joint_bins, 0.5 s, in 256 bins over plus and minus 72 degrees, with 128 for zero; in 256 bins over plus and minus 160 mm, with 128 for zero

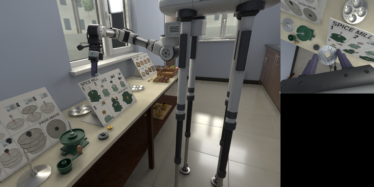R joints 8 107 -80 109 103 -85 -111, 554 383 322, 8 18 -98, 57 -82 -10, 55. Torso joints 672. Base. Camera -82 1015 515, 45 -82 -36, -88 -46 -6

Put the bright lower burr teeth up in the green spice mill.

98 122 117 103 116 136 103 105 128 128 128 128
